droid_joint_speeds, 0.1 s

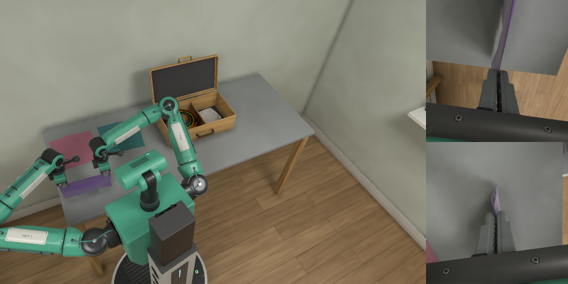R joints 123 12 -101 109 -60 77 13, 419 54 927, 0 0 -100, -98 20 0, 3. L joints 111 56 -92 122 108 -97 -35, 460 243 929, 0 -1 -100, -98 20 0, 3. Torso joints 440. Base. Camera -577 311 2293, 48 -46 -75, -60 -79 11

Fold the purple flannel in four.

[0.00, 0.00, 0.00, 0.00, 0.00, 0.00, 0.00, 0.96, 0.00, 0.00, 0.00, 0.00, 0.00, 0.00, 0.00, 0.96, 0.000, 0.000, 0.000, 0.00]
